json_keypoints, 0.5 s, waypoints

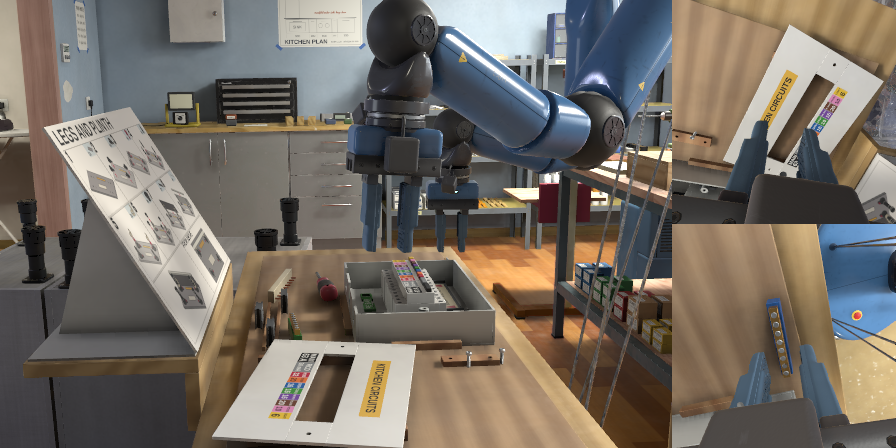R 364 -107 74, 0 0 -100, -100 7 0, 29. L 554 491 227, 8 4 -100, 99 11 8, 29. Base. Camera 645 1301 414, -4 -98 -20, -100 5 -1
{"right": {"points": [363.4, -106.6, 194.2, 387.9, -108.7, 74.3, 339.5, -105.2, 74.2]}, "left": {"points": [544.8, 486.5, 346.1, 578.1, 494.2, 228.5, 529.7, 488.8, 224.6]}, "base": [0.0, 0.0, 0.000]}

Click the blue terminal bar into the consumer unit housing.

{"right": {"points": [365.0, -111.1, 152.8, 389.5, -113.4, 32.9, 341.1, -109.4, 32.8]}, "left": {"points": [544.3, 486.4, 345.5, 577.7, 494.3, 227.9, 529.3, 488.9, 224.0]}, "base": [0.1, -0.1, -0.001]}
